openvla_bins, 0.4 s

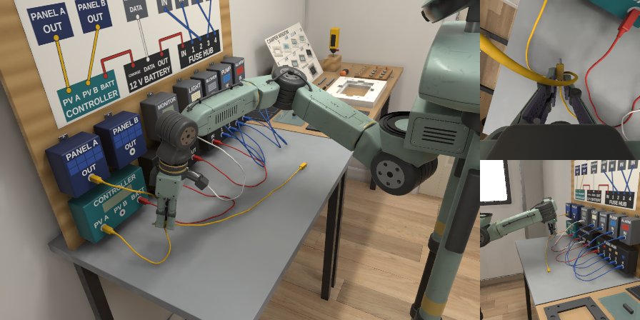R -180 146 903, -18 86 47, 7 -47 88, 12. Base. Camera 648, -6 -86 -51

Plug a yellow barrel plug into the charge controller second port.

78 121 149 128 190 167 0 128 128 128
